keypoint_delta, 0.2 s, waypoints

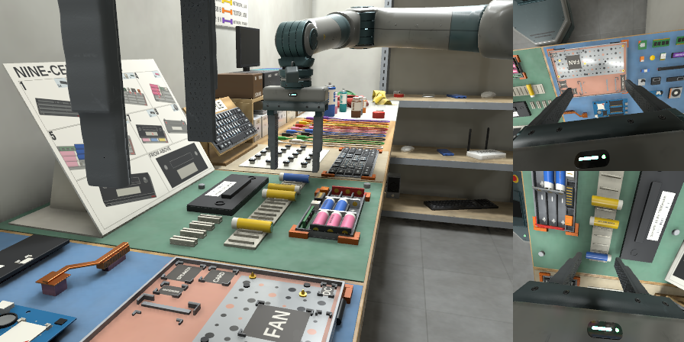R 80 234 922, 0 100 0, -95 0 32, 80. L -68 63 317, 0 100 0, -28 0 -96, 128. Base. Camera 277, 0 26 97, 100 1 0

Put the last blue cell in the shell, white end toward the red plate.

R500510499500500501500499501 L500500500 B500500500
